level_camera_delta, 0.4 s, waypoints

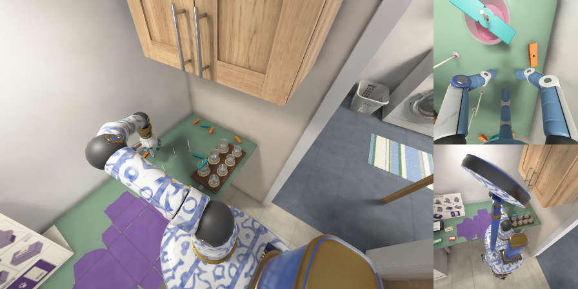R -365 733 562, -8 100 5, -37 -8 93, 39, tips 0 -27 147, 24 14 146, -24 14 146. Base. Head -54 50. Camera 1593, 0 77 64, 100 0 0

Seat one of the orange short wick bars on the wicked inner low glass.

R426515525509429498501i500500500m501500500 B500500500
